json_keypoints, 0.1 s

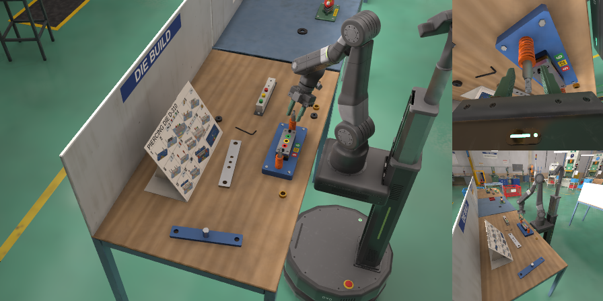R 323 -100 115, 21 38 -90, -87 49 0, 44. Base. Camera 82 1444 1493, 24 -65 -72, -95 -32 -2
{"arm": {"points": [297.5, -145.5, 223.4, 350.8, -116.0, 115.2, 295.0, -84.7, 115.2]}, "base": [0.0, 0.0, 0.000]}

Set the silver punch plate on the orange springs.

{"arm": {"points": [319.4, -121.8, 243.3, 380.1, -98.3, 133.3, 301.3, -59.4, 133.2]}, "base": [0.1, -0.1, 0.000]}
